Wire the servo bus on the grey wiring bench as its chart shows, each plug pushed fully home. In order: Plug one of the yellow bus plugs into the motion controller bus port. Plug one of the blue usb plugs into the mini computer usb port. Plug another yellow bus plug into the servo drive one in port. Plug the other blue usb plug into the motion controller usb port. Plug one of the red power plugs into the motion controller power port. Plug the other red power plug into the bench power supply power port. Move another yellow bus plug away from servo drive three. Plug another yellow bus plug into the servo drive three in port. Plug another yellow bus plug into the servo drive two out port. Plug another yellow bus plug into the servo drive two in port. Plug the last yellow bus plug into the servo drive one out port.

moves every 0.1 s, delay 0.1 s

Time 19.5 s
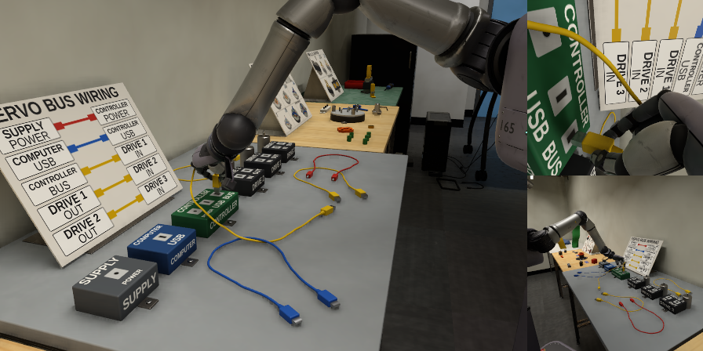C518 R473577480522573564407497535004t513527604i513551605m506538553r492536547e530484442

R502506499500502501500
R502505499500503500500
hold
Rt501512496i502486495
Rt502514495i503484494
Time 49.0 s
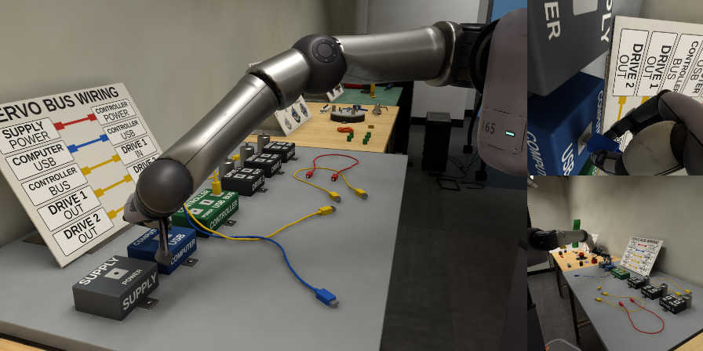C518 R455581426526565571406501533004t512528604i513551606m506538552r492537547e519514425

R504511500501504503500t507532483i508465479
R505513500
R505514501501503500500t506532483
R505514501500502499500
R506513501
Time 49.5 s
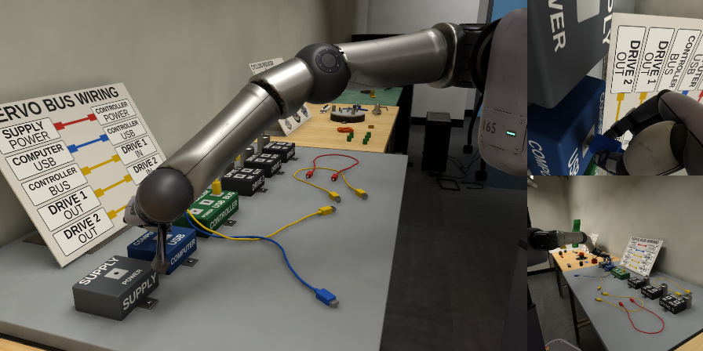C518 R455582425525565572407495537003t510529603i513552606m506538552r492537547e520518423

R505510500499499498500
R503505500498498497500
R502503500498497496500
R502501500498497495500
R502499500498497496500
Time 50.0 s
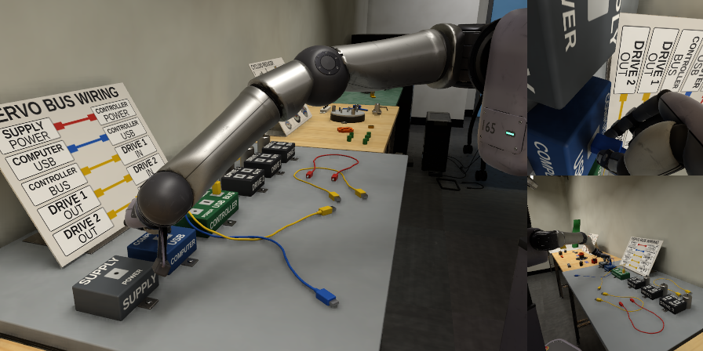C518 R455583426525565572407497536002t509531603i513553606m506538552r492537547e520517423

R502497500499497496500
hold
hold
Rt505530484
R501498499499500500500
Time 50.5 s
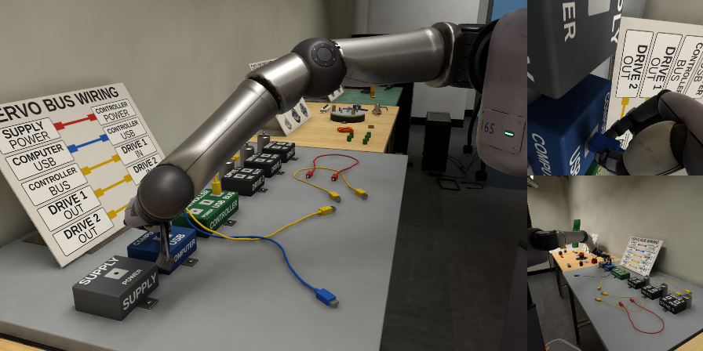C518 R455583426526565572406501533002t511530603i513553606m506538552r492537547e519515425

hold
hold
R502499499
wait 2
Rt502517493i504480492
Rt501500500i500499500
Rt500498500i499501500
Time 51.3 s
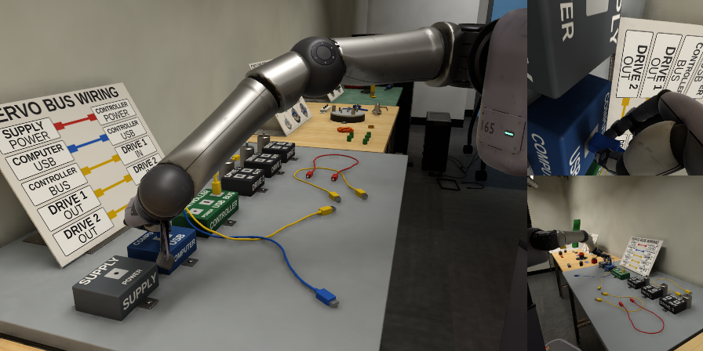C518 R455583426526565571405501533003t511530603i514553606m506538552r492537547e519515425

Rt499497500i498502500
Rt500497500i499502499
Rt500495500i499503499m500499502r500499502
Rt501495501m500499506r500499504
Ri500500499m500498506r500499504
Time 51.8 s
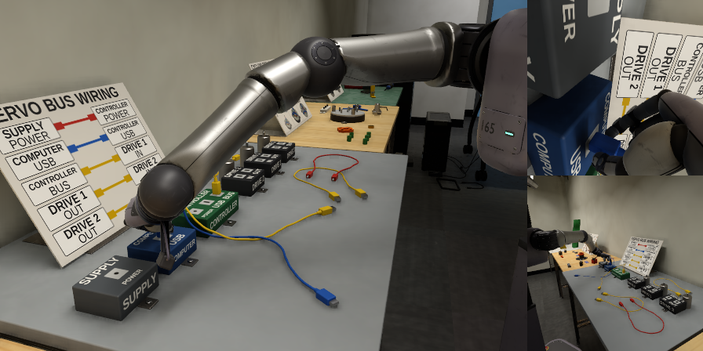C518 R455583426526565571406502533010t511525603i512558606m506537554r492536548e519515425

R498493494t502497501i501500500m500500505r500499505
R495483484m499500504r500499504
R493473476500498500500m499501503r500499504
R494468474501493501500t500499500m500500502
R498466481501487501500t500498500m500501501
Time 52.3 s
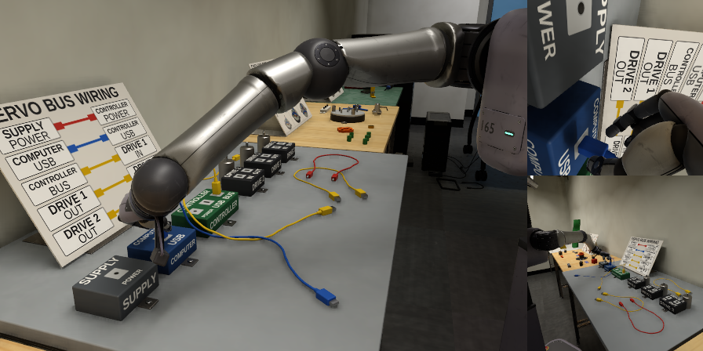C518 R453577421525565571405502532014t513521605i513559606m505536561r492534555e521514421

R505467492501480501500i499500500
R512467502500473499500i499501500
R519467509500467497500i500501500m500500501
R525469514501464495500t500499500i500501500
R532476518502462493500
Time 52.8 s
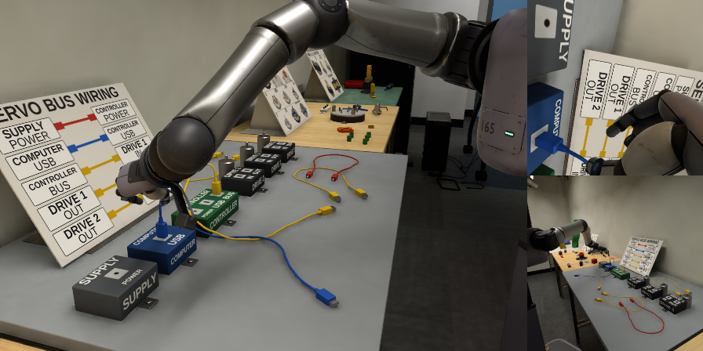C518 R455563419499564577400502497016t512519604i513560606m505537562r492534555e522487434

R536484521502462490500t500498500i500501500
R539490524502463487500
R539495525502464484500i500502500
R538498525503465482500
R537500525503466480500t500498500
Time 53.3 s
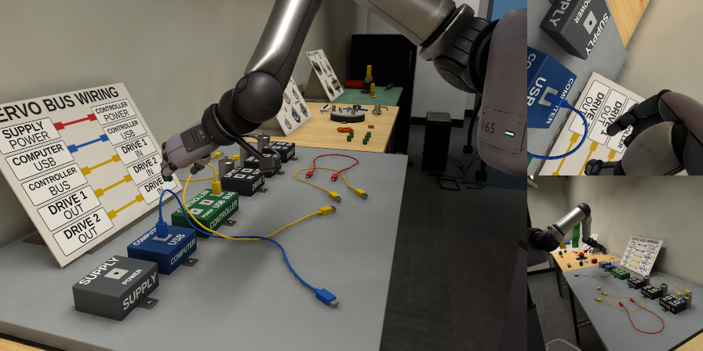C518 R467557428470565570415515450019t512518604i513561606m505537563r492534555e530472453

R536501525503467479500
R532501521502471480500i500501500
R523501515501480485500
R515500509501488489500
R510501506501492492500e509486489
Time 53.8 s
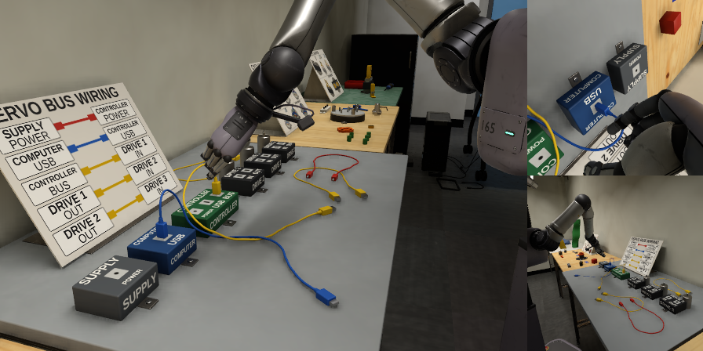C518 R480558437460572556453536420021t512516604i513563606m505537563r492534555e543464470

R509502504501493492500e507482475
R511506504501493491500e507474439
R508501505501494494500e510472408
R504497505500494496500e511480408
R504494505500494496500e509491430
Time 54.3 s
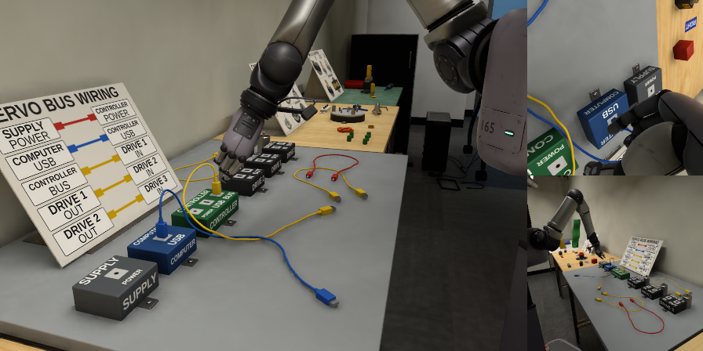C518 R485560440463576553468543416021t512516604i513563606m505537563r492534555e547456454

R513499510500489488500e504502445
R523503518501483479500
R530505523502479472500
R532505524502478468500e485514486
R532506524502480465500
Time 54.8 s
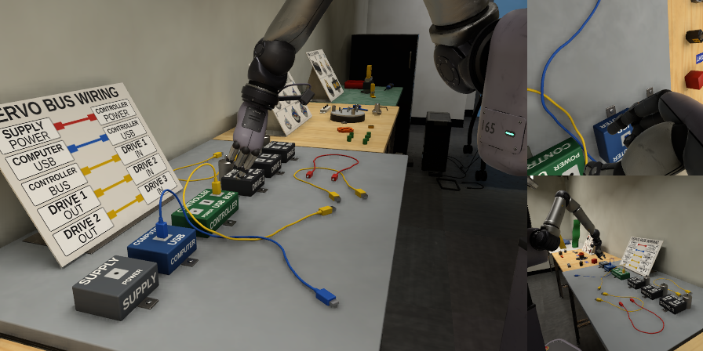C518 R490560445469583547492547412021t512516604i513563606m505537563r492534555e548455429

R531507525501482464500
R531508525500484463500
R530509524500487462500
R529511523499490461500e465536508
R528513523499492461500e464542510
